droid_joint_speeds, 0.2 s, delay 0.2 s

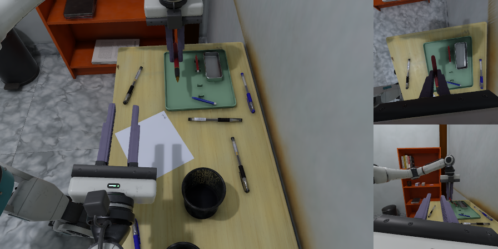R joints 79 12 -91 90 -3 27 92, 368 251 192, -25 97 0, 95 25 -18, 32. L joints 88 83 -73 92 90 -104 115, 399 523 93, 1 0 -100, 96 29 1, 12. Torso joints 199. Base. Camera 546 2 600, -12 52 -85, 97 22 0

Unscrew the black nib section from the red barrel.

[0.21, -0.03, -0.25, -0.01, 0.56, 0.04, 0.99, 0.75, 0.14, 0.00, 0.18, 0.40, 0.25, -0.29, 0.44, 1.00, 0.000, 0.000, 0.000, 0.00]
